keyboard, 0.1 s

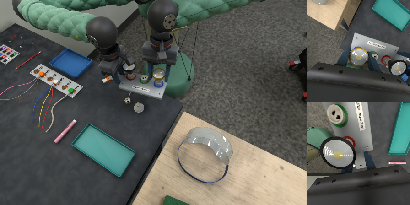R -149 534 420, 5 100 -1, -31 0 -95, 31. L 5 489 385, -6 97 -25, -97 0 23, 49. Camera 725, -2 87 49, 100 2 0

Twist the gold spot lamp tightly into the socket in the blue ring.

R> x31 L> r1 e3 x10
